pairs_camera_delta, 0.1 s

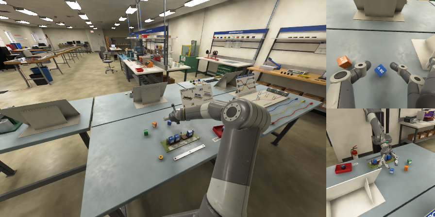R 62 81 987, -31 15 94, 92 -22 33, 52, tips 0 -38 175, 30 124 157, 0 37 178, -30 124 157. Base. Camera 696, 0 -84 -54

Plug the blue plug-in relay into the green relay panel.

position x=+1 y=+1 z=+1 rotation rx=-0.1 ry=-5.3 rz=-2.8 grip=-1 thumb thumb_x=+0 thumb_y=-1 thumb_z=+0 index index_x=+0 index_y=+0 index_z=+0 middle middle_x=+0 middle_y=+0 middle_z=+0 ring ring_x=+0 ring_y=+0 ring_z=+0 | base forward=+0 left=+0 turn_left=+0.0
